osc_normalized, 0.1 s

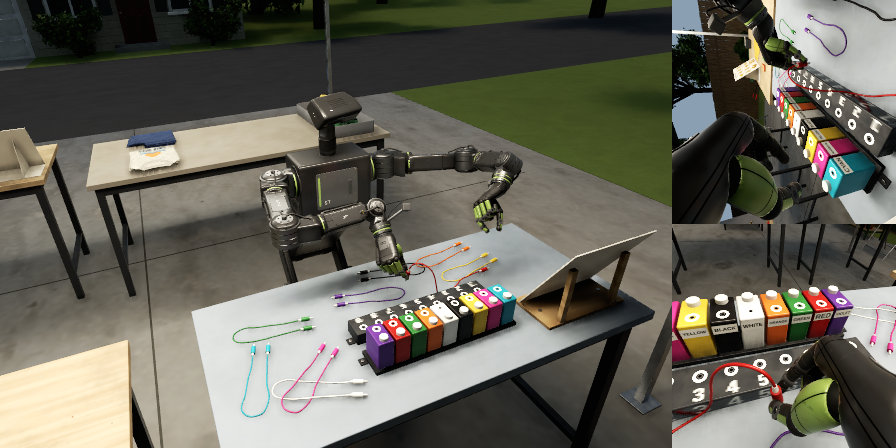R 510 53 109, 28 42 -86, 82 -57 -1, 2, tips 15 35 124, 16 58 126, 6 45 63, -10 43 57, -22 42 52. L 568 317 234, 70 -14 -70, 20 98 0, 13, tips 15 -27 124, 15 -66 125, 6 -44 74, -10 -40 66, -21 -39 60. Base. Camera 1495 -566 935, -81 32 -49, 39 92 -4

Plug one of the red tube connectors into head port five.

[-0.001, 0.027, 0.007, 0.065, -0.040, -0.026, 1.00, 0.000, 0.000, 0.000, 0.000, 0.000, 0.000, 0.000, 0.000, 0.000, 0.000, 0.000, 0.000, 0.000, 0.000, 0.000, 0.000, 0.000, 0.000, 0.000, 0.000, 0.000, 0.73, 0.000, 0.000, 0.000, 0.000, 0.000, 0.000, 0.000, 0.000, 0.000, 0.000, 0.000, 0.000, 0.000, 0.000, 0.000, 0.000, 0.000, 0.000]
